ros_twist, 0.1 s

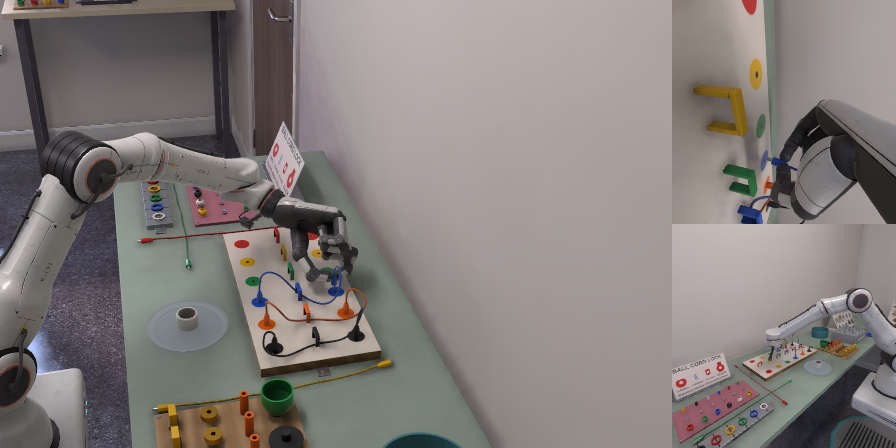R 700 191 54, 13 -81 -57, 99 13 5, 0, tips 24 52 154, 26 78 157, 9 64 89, -14 61 79, -31 59 72. Base. Camera 301 -1042 1002, 26 81 -53, 96 -28 4

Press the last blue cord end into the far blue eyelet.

twist: {linear: {x: 0.000, y: 0.000, z: 0.000}, angular: {x: 0.00, y: 0.00, z: 0.00}}
gripper: {position: 0.000}
thumb: {thumb_x: 0.000, thumb_y: 0.000, thumb_z: 0.000}
index: {index_x: 0.000, index_y: 0.000, index_z: 0.000}
middle: {middle_x: 0.000, middle_y: 0.000, middle_z: 0.000}
ring: {ring_x: 0.000, ring_y: 0.000, ring_z: 0.000}
little: {little_x: 0.000, little_y: 0.000, little_z: 0.000}
cmd_vel: {linear: {x: 0.000, y: 0.000}, angular: {z: 0.00}}
